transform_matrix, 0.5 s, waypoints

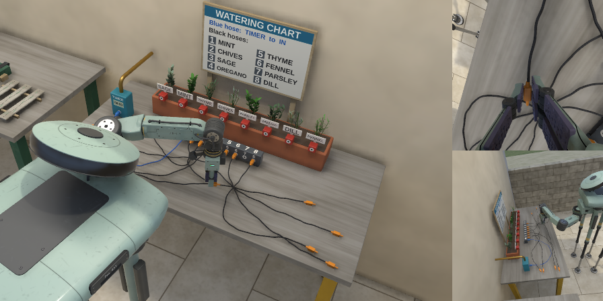R 635 -38 80, 0 0 -100, 84 54 0, 13. Base. Camera -370 -658 1320, 64 36 -67, 54 -84 6
matrix: -0.543 0.840 -0.004 0.635 0.840 0.543 -0.001 -0.038 0.001 -0.004 -1.000 0.080; gripper: 0.013
base: 0.000 0.000 0.000

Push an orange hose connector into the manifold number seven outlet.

matrix: -0.917 0.399 0.003 0.737 0.399 0.917 0.004 -0.051 -0.001 0.005 -1.000 0.081; gripper: 0.000
